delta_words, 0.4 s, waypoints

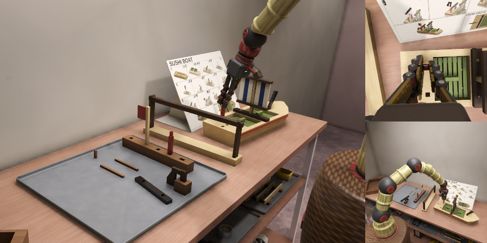R 199 421 1382, -24 95 22, 67 0 74, 11. Camera 562, 3 35 94, 100 -8 0

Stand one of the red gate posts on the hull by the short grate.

R down 9 near 2 tipnear 1 tipright 1 close 11
